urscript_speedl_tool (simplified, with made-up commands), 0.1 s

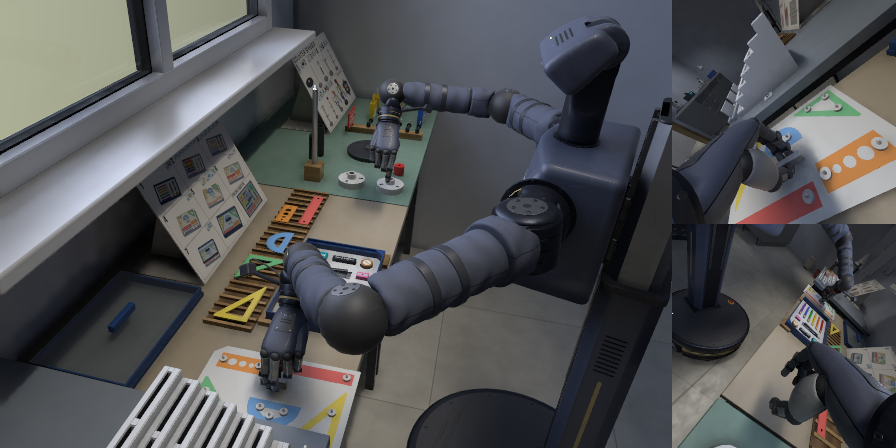R 168 704 1433, 0 100 0, -16 0 -99, 22, tips 15 21 124, 15 72 126, 6 43 74, -10 40 66, -22 39 60. L -85 793 750, -3 99 -14, 23 14 96, 5, tips 15 -36 124, 24 -56 125, 6 -56 125, -10 -40 59, -20 -38 54. Base. Camera 816, 2 52 85, 100 -3 0

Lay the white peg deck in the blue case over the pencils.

right: speedl(in_tool([0.000, 0.000, 0.000, 0.00, 0.00, 0.00]), a=5)
right: rq_move(198)
right: set_thumb([0.000, 0.000, 0.000])
right: set_index([0.000, 0.000, 0.000])
right: set_middle([0.000, 0.000, 0.000])
right: set_ring([0.000, 0.000, 0.000])
right: set_little([0.000, 0.000, 0.000])
left: speedl(in_tool([-0.012, 0.010, -0.088, -0.01, 0.01, 0.17]), a=5)
left: rq_move(255)
left: set_thumb([0.000, 0.000, 0.000])
left: set_index([0.000, 0.000, 0.000])
left: set_middle([0.000, 0.000, 0.000])
left: set_ring([0.000, 0.000, 0.000])
left: set_little([0.000, 0.000, 0.000])
set_base([0.000, 0.000, 0.00])
